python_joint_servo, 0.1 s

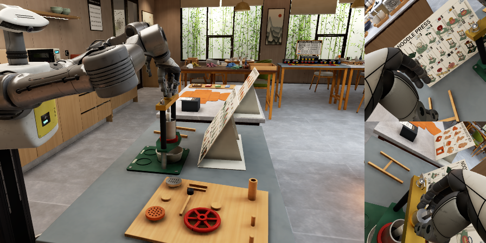R joints 92 51 -62 117 86 -67 37, 587 4 295, -1 -1 -100, 60 80 -1, 22, tips 16 32 133, 27 69 135, 7 70 134, -11 45 61. L joints 76 89 -46 106 -83 74 -160, 553 303 333, 0 0 -100, -94 34 0, 49, tips 13 -18 134, 25 -83 136, 7 -84 135, -11 -43 71. Torso joints 595. Base. Camera 508 -1041 492, 12 95 -29, 99 -13 -1
right.servo_j([1.607, 0.898, -1.089, 2.042, 1.493, -1.174, 0.643])
right.gripper.move(0.022)
right.move_thumb(0.016, 0.032, 0.133)
right.move_index(0.027, 0.069, 0.135)
right.move_middle(0.007, 0.070, 0.134)
right.move_ring(-0.011, 0.045, 0.061)
left.servo_j([1.319, 1.555, -0.810, 1.847, -1.455, 1.299, -2.801])
left.gripper.move(0.049)
left.move_thumb(0.013, -0.018, 0.134)
left.move_index(0.025, -0.083, 0.136)
left.move_middle(0.007, -0.084, 0.135)
left.move_ring(-0.011, -0.043, 0.071)
torso.move(0.595)
base.move(0.000, 0.000, 0.000)

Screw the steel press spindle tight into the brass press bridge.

right.servo_j([1.668, 0.871, -1.169, 2.117, 1.289, -1.336, 1.174])
right.gripper.move(0.007)
right.move_thumb(0.017, 0.052, 0.127)
right.move_index(0.024, 0.060, 0.132)
right.move_middle(0.006, 0.062, 0.131)
right.move_ring(-0.011, 0.046, 0.060)
left.gripper.move(0.048)
left.move_middle(0.007, -0.084, 0.136)
left.move_ring(-0.011, -0.044, 0.070)
